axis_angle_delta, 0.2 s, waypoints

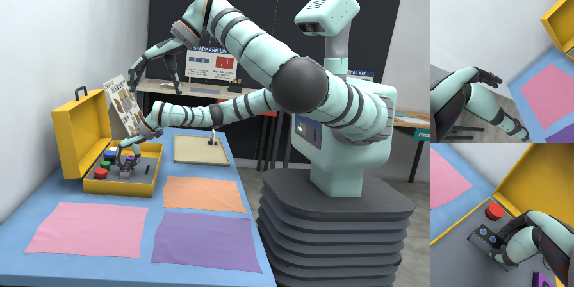R 617 -160 70, 1 12 -99, 100 -10 0, 20, tips 12 24 104, 17 56 105, 2 56 104. L 548 154 372, 0 0 -100, -100 0 0, 81, tips 13 10 103, 18 -89 104, 3 -90 105. Base. Camera 566 955 488, -19 -94 -28, -98 17 11

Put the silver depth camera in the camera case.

right position: -0.1 0.0 -0.4; rotation: 0.75 0.66 0.08 0.2; gripper: 0.5; thumb: 0.1 2.4 -0.9; index: 0.0 -1.6 -0.6; middle: 0.1 -1.0 -0.4
left position: 0.0 0.0 0.0; rotation: 0.31 -0.95 -0.04 0.1
base: 0.0 0.0 0.0
